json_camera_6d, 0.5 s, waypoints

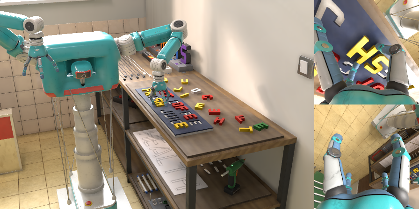R -530 -150 1669, 2 92 40, 94 -15 31, 126, tips 0 -73 123, 72 0 123, 0 72 123, -72 0 123. L 14 -14 2038, 3 93 37, -93 16 -32, 56, tips 0 35 123, 98 0 106, 0 -34 123, -98 0 106. Base. Camera 844, -2 -92 -40
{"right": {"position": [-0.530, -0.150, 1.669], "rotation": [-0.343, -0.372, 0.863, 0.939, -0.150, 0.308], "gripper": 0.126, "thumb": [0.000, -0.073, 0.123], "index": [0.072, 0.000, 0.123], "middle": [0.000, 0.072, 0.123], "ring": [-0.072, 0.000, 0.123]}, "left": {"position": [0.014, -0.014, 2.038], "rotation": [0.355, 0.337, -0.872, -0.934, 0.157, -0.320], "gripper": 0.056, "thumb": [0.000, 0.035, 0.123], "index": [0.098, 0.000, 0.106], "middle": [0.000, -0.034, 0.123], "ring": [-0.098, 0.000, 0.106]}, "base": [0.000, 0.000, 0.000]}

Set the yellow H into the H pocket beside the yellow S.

{"right": {"position": [-0.530, -0.150, 1.669], "rotation": [-0.343, -0.371, 0.863, 0.939, -0.150, 0.308], "gripper": 0.126, "thumb": [0.000, -0.073, 0.123], "index": [0.072, 0.000, 0.123], "middle": [0.000, 0.072, 0.123], "ring": [-0.072, 0.000, 0.123]}, "left": {"position": [0.014, -0.013, 2.039], "rotation": [0.356, 0.337, -0.872, -0.934, 0.155, -0.321], "gripper": 0.063, "thumb": [0.000, 0.039, 0.124], "index": [0.098, 0.000, 0.106], "middle": [0.000, -0.039, 0.123], "ring": [-0.098, 0.000, 0.106]}, "base": [0.000, 0.000, 0.000]}
